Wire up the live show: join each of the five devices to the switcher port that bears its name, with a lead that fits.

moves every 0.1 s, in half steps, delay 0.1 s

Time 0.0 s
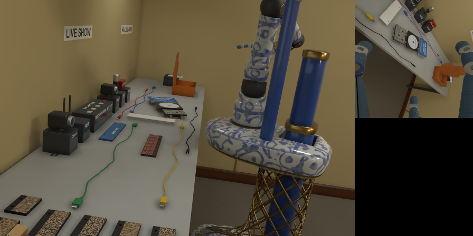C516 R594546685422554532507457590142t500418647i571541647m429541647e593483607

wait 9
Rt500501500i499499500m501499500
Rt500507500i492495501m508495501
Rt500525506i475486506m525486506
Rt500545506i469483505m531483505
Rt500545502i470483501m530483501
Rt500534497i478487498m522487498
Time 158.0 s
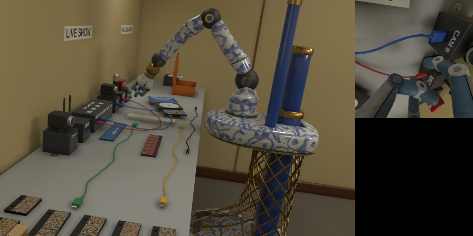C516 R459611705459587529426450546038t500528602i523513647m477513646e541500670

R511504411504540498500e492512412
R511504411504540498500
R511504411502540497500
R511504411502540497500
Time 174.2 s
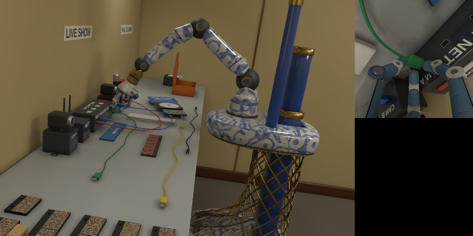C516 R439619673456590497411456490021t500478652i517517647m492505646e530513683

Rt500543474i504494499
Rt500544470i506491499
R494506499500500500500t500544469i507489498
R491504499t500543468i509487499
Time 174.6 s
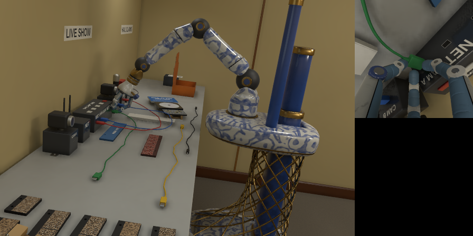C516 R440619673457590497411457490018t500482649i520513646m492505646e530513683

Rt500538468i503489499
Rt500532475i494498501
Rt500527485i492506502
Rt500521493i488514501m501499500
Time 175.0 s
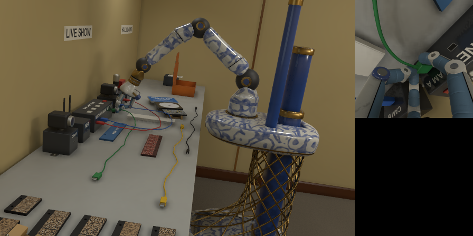C516 R442620674458591497410458490010t500498641i526503647m491505647e530513683

R469496493500500504500t500520494i484517498
Rt500515497i481516495
Rt500514496i477512491
Rt500518490i483500490
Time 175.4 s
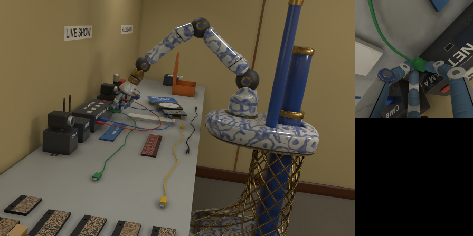C516 R442619673458591497410458489016t500489652i514523646m492505647e530512683

Rt500521483i502491499
Rt500516485i513489505
Rt500516483i515492506m499501500
Rt500521479i512495504
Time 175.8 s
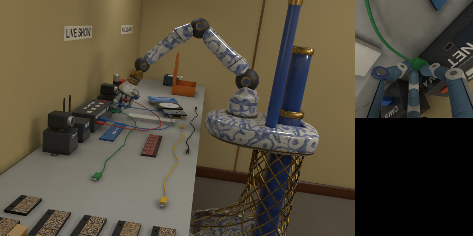C516 R441619673458591497410458490011t500486647i510515643m492504647e530513683

Rt500527479i520493506m499502500
Rt500531481i527490506
Ri529490506
Ri530490504m501499500
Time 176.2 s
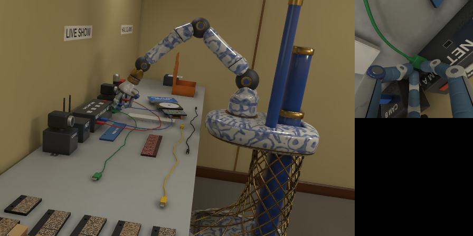C516 R441619674457590497410457490012t500491642i519512645m491506647e530512683

Ri525489503
R481498496i496502501
R484494495i481508499
R484494495i480508498
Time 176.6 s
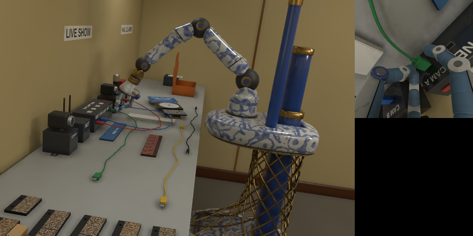C516 R442619674458591497410458490019t500496641i537505649m491506647e531512683

Ri487504498m500499500
Ri487503497
R497502501500500500500i481502494
Ri478501491
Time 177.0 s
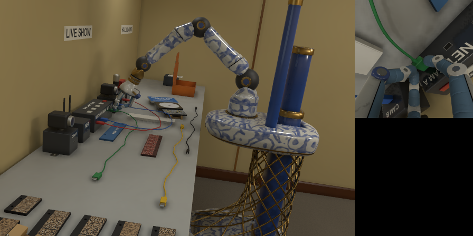C516 R442618673458591497410458489010t500499640i522516648m491506647e531511683

Ri479495490
Rt500512490i485491492
Rt500504497i505495502
Rt500501499i509497506m489506500
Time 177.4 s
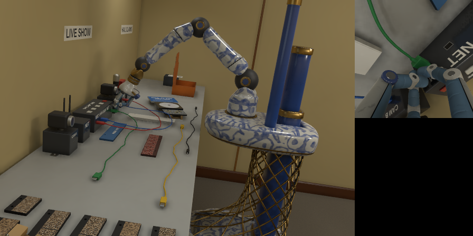C516 R441619673458591497410458489011t500517626i505511640m491505647e531512683

R500500500t500476516i521506506m486508500
Rt500477512i524508504
Rt500477509i523506502
Rt500477505i523507500
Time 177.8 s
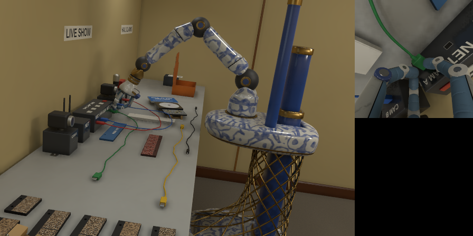C516 R441619673458591497410458489023t500497637i527515647m479512647e531512683

Rt500479505i504503500
Rt500483505i494500500
Rt500488505i489498500
hold
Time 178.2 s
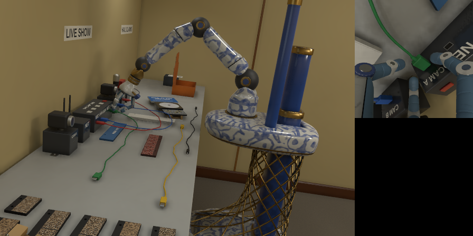C516 R441619673458591497410458489045t500472645i532518647m477513647e531512683

hold
R510502492500512496500t500499500
R518506485498524492500i499499500
R518510481497528489500i499499500
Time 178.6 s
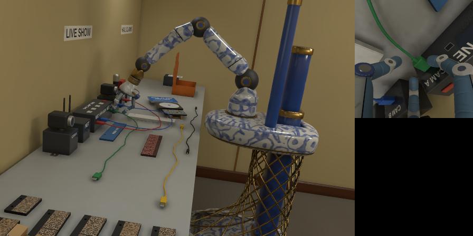C516 R443619672460592499409460495045t500468647i529517647m477513647e531511681

R515512483497528489500
R509510489499518495500
hold
hold
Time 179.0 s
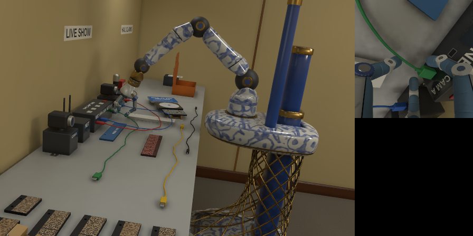C516 R445622669465594504407465510044t500468646i528516647m477513647e530511674

hold
Ri492496500m508496499
Ri486492501m515491499
Ri486492501m515491499
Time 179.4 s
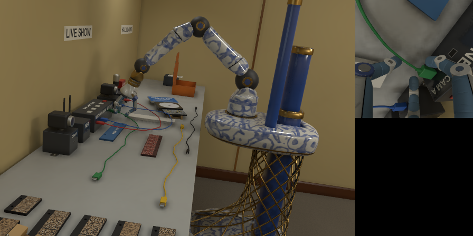C516 R445622669465594504407465510039t500468646i524514647m481511647e530511674

Ri484491498m511494498
Ri482490495
Ri481491494m504498499
Ri480491492m507497498
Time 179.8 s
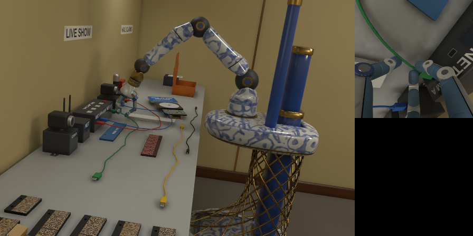C516 R445622669465594504407465510018t500468646i509504648m491504647e530511674

Ri478490488m510497496
Ri478491484m515497494
Ri481493486m519498491
Ri484496489m523499489
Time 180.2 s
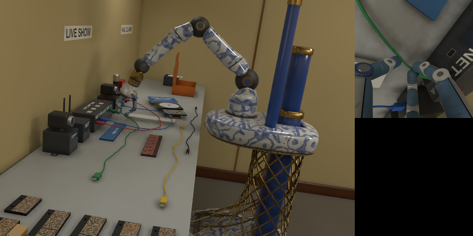C516 R445621669465594503407465510017t500468647i506503648m490502647e530511674

hold
hold
R493494500
R485490503
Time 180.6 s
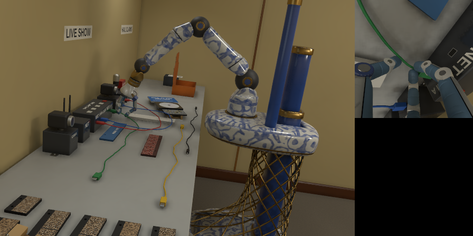C516 R445622669465594504407465510017t500468647i509503648m492503647e530511674

R478492501
R476498502500500500500
R473498503
R470498503i494509499m502509500
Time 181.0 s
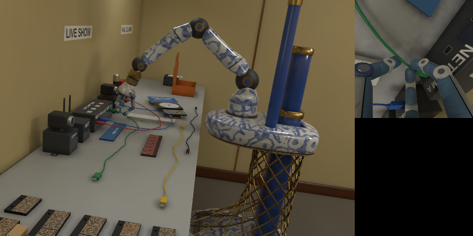C516 R443620670466594504406466510018t500468647i510495645m493495645e529513674

R475498504i490518499m503519501
Ri491521500m501525502
Ri492522501m499527504
Ri493522502m497529506
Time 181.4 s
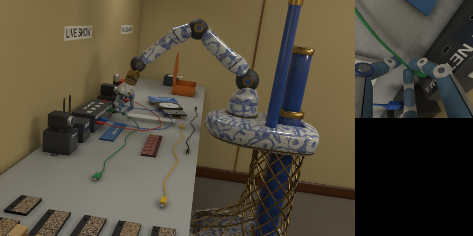C516 R442620670467594504406467510020t500468646i509494643m492494642e528514675

R476496505i494523503m495530508
R471496506
R465498507
R463498508
R458498508
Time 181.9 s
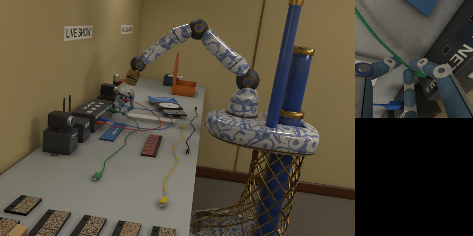C516 R442620669467594504406467510020t500468646i509494644m491494643e527514675

hold
R463498508i493519503m506520505
Ri494523504m506523507
Ri496524505m504524507
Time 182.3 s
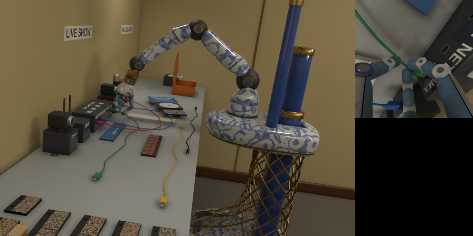C516 R441620670468595504406468510023t500467647i509491643m492490642e527515675

Ri498526507m497528510
Ri499526507m491532510
Ri501527507m486535510
R479502504
R492504502
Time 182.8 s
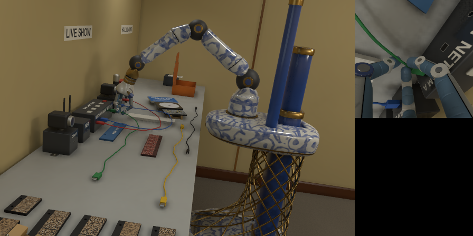C516 R441620670468595504406467510025t500467647i511489644m492489643e527515675

R502504501
R513506501i492518501m513492493
R520504502i490521499m514483493
R520504502i488519496m514482491
